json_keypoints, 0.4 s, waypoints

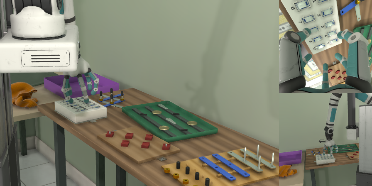R 171 450 106, 22 9 -97, 72 -69 10, 99, tips 0 -73 147, 60 -20 147, 23 30 146, -36 49 148, -52 -17 148. Camera 193 -1296 634, 11 95 -29, 99 -11 1
{"arm": {"points": [144.4, 439.9, 222.8, 128.1, 491.1, 100.3, 213.1, 409.4, 112.1], "thumb": [0.0, -72.8, 147.2], "index": [60.0, -19.7, 147.1], "middle": [22.6, 30.5, 145.5], "ring": [-36.0, 49.4, 147.8], "little": [-51.6, -16.9, 148.5]}}

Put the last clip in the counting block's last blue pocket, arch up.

{"arm": {"points": [149.6, 418.9, 248.1, 126.9, 493.3, 124.0, 252.5, 384.9, 149.6], "thumb": [0.0, -82.4, 146.6], "index": [78.7, -25.9, 146.6], "middle": [49.2, 67.4, 147.1], "ring": [-48.9, 67.5, 147.0], "little": [-78.9, -25.9, 146.9]}}
